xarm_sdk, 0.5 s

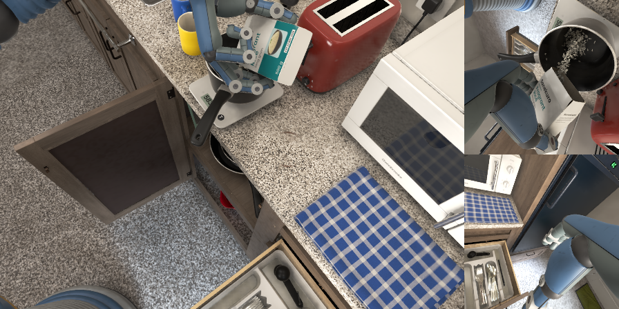R 590 111 699, 0 0 -100, 100 0 0, 154, tips 26 -17 196, 37 167 199, 7 168 200, -22 168 194. L 592 776 688, 96 -4 -26, 21 70 68, 109, tips 27 -5 198, 42 -140 200, 11 -140 200, -18 -68 90. Camera 571 256 1237, -4 43 -90, 99 15 3
right.set_servo_cartesian([589.9, 111.0, 699.5, -179.8, 0.1, 90.1])
right.set_gripper_position(850)
right.move_thumb(26.3, -17.3, 196.4)
right.move_index(37.1, 167.0, 198.5)
right.move_middle(7.0, 167.8, 199.6)
right.move_ring(-22.1, 168.4, 193.7)
left.set_servo_cartesian([591.7, 776.1, 688.2, 111.0, 43.3, 102.4])
left.set_gripper_position(603)
left.move_thumb(27.2, -5.0, 198.1)
left.move_index(42.2, -139.9, 199.5)
left.move_middle(11.1, -139.9, 199.7)
left.move_ring(-18.4, -68.5, 90.3)

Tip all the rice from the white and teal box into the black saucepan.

right.set_servo_cartesian([590.1, 111.1, 699.7, -179.9, 0.1, 90.1])
left.set_servo_cartesian([574.4, 794.4, 690.8, 99.7, 53.6, 93.8])
left.set_gripper_position(522)
left.move_thumb(27.0, -16.1, 198.6)
left.move_index(41.8, -133.9, 199.7)
left.move_middle(10.8, -133.8, 198.6)
left.move_ring(-18.7, -67.7, 90.5)
